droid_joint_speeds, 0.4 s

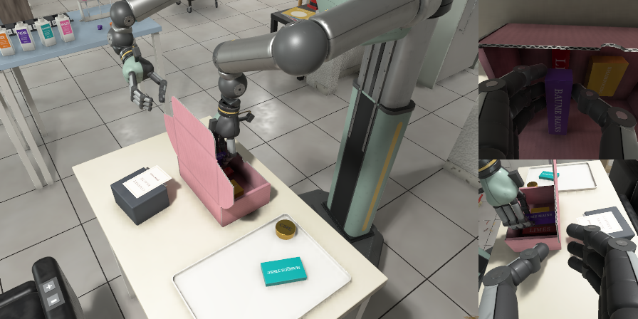R joints 81 14 -110 28 -59 75 103, 651 -80 220, -22 84 -50, 97 25 0, 21, tips 0 -21 145, 23 19 146, 0 19 146, -23 19 146. L joints 84 18 -114 98 -66 -21 91, 501 76 85, 19 4 -98, -20 98 0, 27, tips 0 23 145, 23 -22 147, 0 -21 146, -23 -19 147. Torso joints 846. Base. Camera 735 884 805, -26 -71 -66, -94 34 0

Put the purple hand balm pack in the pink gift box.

[0.00, 0.00, 0.01, 0.00, -0.01, -0.01, -0.01, 0.83, 0.000, 0.000, 0.000, 0.000, 0.000, 0.000, 0.000, 0.000, 0.000, 0.000, 0.000, 0.000, -0.16, -0.06, -0.13, -0.20, 0.22, -0.09, -0.16, 0.91, 0.000, -0.003, -0.001, 0.000, 0.003, 0.000, 0.000, 0.001, 0.002, 0.000, 0.000, 0.000, 0.001, 0.000, 0.000, 0.000]
